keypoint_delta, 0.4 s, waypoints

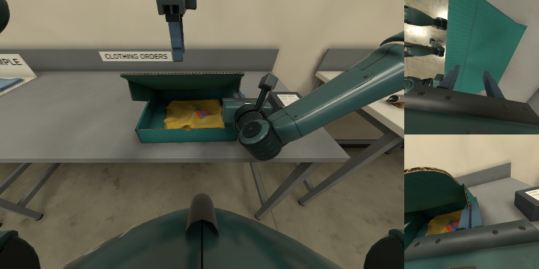R 104 215 384, -2 11 99, 100 3 2, 2. L -56 98 384, 1 100 1, -3 -1 100, 55. Base. Head 0 45. Camera 362, 0 71 71, 100 0 0

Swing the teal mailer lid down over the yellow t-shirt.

R499500500506501501497501501 L507503502500501500499501500 B501500500
